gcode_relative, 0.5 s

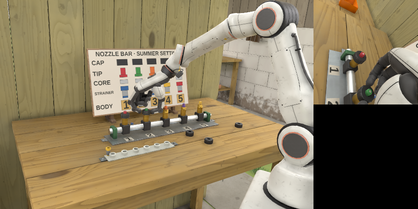R 668 -119 89, 3 -1 -100, 86 51 2, 21, tips 24 37 154, 24 96 156, 9 62 105, -14 57 94, -31 55 84. Base. Camera 77 825 467, 48 -83 -29, -86 -51 5

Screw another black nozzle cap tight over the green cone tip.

G91 G1 X1.3 Y1.8 Z-0.2 A0.0 B0.0 C46.6 S15.4
M100 (thumb) 0.9 4.9 0.0
M100 (index) 0.0 -4.8 0.7
